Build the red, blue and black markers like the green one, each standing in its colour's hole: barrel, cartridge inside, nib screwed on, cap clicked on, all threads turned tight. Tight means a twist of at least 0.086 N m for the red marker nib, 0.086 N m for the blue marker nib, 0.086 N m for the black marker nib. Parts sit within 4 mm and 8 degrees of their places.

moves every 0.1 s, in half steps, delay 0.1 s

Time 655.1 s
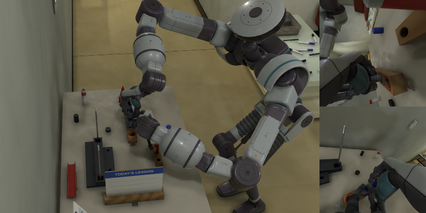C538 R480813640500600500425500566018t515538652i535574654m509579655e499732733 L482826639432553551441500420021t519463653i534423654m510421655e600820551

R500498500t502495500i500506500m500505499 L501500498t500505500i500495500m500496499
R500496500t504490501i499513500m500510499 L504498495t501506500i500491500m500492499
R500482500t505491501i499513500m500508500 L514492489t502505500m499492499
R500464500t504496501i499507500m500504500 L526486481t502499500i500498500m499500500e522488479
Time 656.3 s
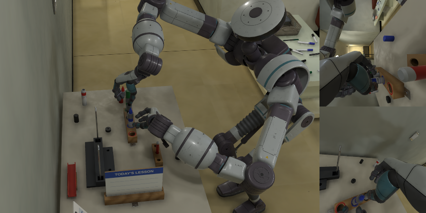C538 R470798649500600500413500550033t522532653i533586654m509586654e502726751 L490819630429560537463512408025t522464653i534418654m509420654e614814541

R437514555499462502500t500501500m500498500e506518590 L516490483509470484500t500499500i500499500m500501500
R435514554499462502500t500508498i500496499m499495499e509520589 L515490480507470484500t501493498i500503499m500503499
R435514554497462501500t500498500i500501500m500501500e510528587 L517492481508470482500t500502500i500502500m500500501
R435514554497462501500t500495501i500500501m500501501e512530586 L514492482510470482500
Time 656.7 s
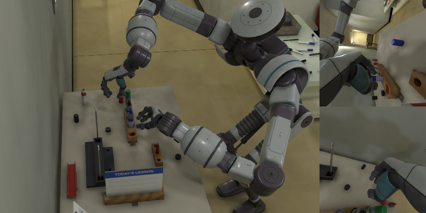C538 R456801660500600501403500523023t522539651i533583654m509582653e503731769 L494818626430568524487521403017t522459652i534420654m509422653e621808536

R434516556499462502500 L514492482509470484500
R435514554499462502500 L515492480507472484500
R435514554498462499500 L515490480508472482500
R435514554498462499500 L513492480508470482500
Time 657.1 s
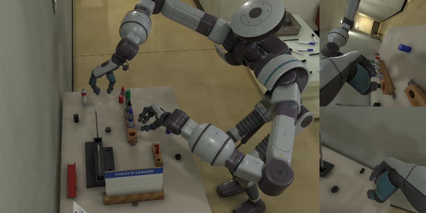C538 R442804672500600501400500495031t522532653i533584655m509584655e506738785 L497816621436575513512527404022t521463653i534421655m509421655e627802532

R434516556497462501500e517528556 L512492481507470484500
R434514556497462501500 L513490480509470484500
R435512554497464501500 L515492480510470482500
R436514553499464502500 L515492480508470482500
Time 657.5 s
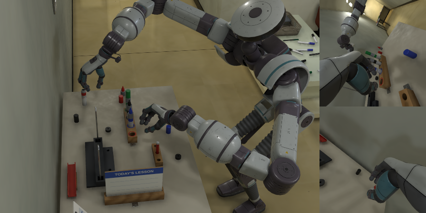C538 R428807684501600501406501466032t522532653i533584655m509584655e509744795 L501815617444583504537530412022t521463653i534421655m509421655e631797530

R445518546499470502500 L512492481508470482500e510478493
R462522531497478501500 L512492481508470482500e508476492
R479518517498488499500 L513492480507470484500e504484495
R493508506500496500500 L514492478507470484500
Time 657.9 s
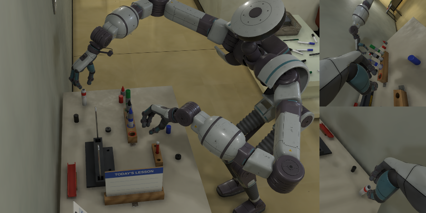C538 R418811693500600500414500448032t522532653i533584655m509584655e510749798 L504813612456590498560528425022t521463653i534421655m509421655e632793529

L514490478508470482500
L513490480508470482500
L511492479508470482500
L511494479508468482500
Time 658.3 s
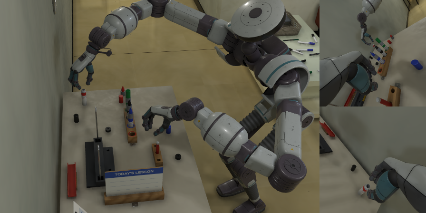C538 R418811693500600500415500447032t522532653i533584655m509584655e510749798 L507812607469595495578523442022t521463653i534421655m509421655e632791528

L511492479507468484500
L513492480507470484500
L513492480508472482500
L511494481506470481500
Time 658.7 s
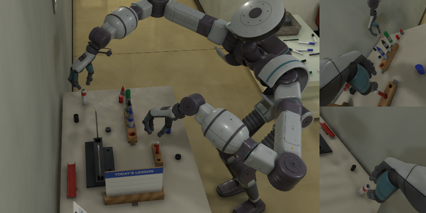C538 R418811693500600500415500448032t522532653i533584655m509584655e510749798 L511810602485599496593513466022t521463653i534421655m509421655e631789528

L508496482506470481500e487482499
L507498484507470484500
L509500484506476485500
R500500500 L511504485504484491500
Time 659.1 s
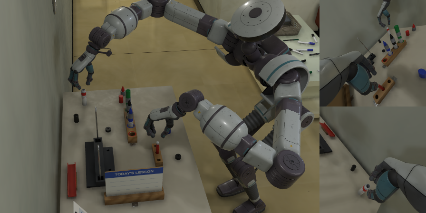C538 R418812693500600500415500448032t522532653i533584655m509584655e510749798 L513810599496600499599503485022t521463653i534421655m509421655e629786528

L507506488502492496500
hold
L501500498498500499500
hold
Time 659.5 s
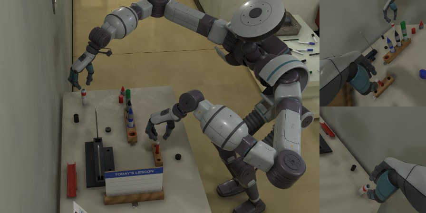C538 R418811693500600500415500448032t522532653i533584655m509584655e510749798 L515810597500600500600500491022t521463653i534421655m509421655e630786528

hold
R502506496
R501518492
R502530490
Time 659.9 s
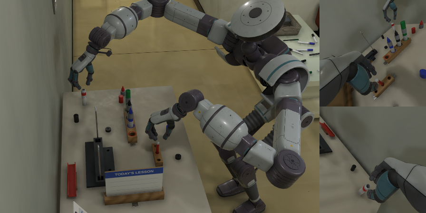C538 R418812692500600500415500448032t522532653i533584655m509584655e509750798 L515810597500600499600500491022t521463653i534421655m509421655e630786528

R501538494
R500536496e497506497
R501532498i500499500m500499500
R502522501t500504500i500495500m500496500
